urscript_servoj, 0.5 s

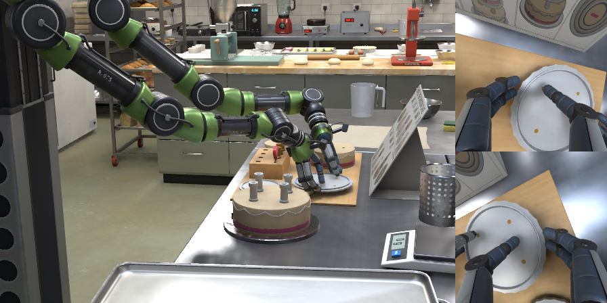R joints -38 44 41 27 -34 122, 685 249 43, 39 9 -92, -26 -94 -20, 38, tips 0 -27 145, 12 27 146, -12 30 147. L joints 26 41 46 55 -89 62, 728 385 44, 37 -16 -92, 9 -97 20, 39, tips 0 28 146, 12 -26 147, -12 -30 147. Torso joints 646. Base. Camera 849 -1681 656, -21 94 -26, 98 21 -2
servoj([-0.6556, 0.7638, 0.7193, 0.4645, -0.5889, 2.1357]) # right
rq_move(178) # right
set_thumb([0.000, -0.027, 0.145]) # right
set_index([0.012, 0.027, 0.146]) # right
set_middle([-0.012, 0.030, 0.147]) # right
servoj([0.4474, 0.7169, 0.8105, 0.9645, -1.5606, 1.0835]) # left
rq_move(177) # left
set_thumb([0.000, 0.028, 0.146]) # left
set_index([0.012, -0.026, 0.147]) # left
set_middle([-0.012, -0.030, 0.147]) # left
set_torso([0.646])
set_base([0.000, 0.000, 0.0000])

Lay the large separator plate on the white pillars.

servoj([-0.6086, 0.6034, 1.2535, 0.3604, -0.9471, 2.2884]) # right
rq_move(208) # right
set_index([0.012, 0.026, 0.147]) # right
set_middle([-0.012, 0.017, 0.144]) # right
servoj([0.3833, 0.5983, 1.2637, 0.9778, -1.6992, 1.3985]) # left
rq_move(207) # left
set_thumb([0.000, 0.027, 0.145]) # left
set_middle([-0.012, -0.017, 0.144]) # left
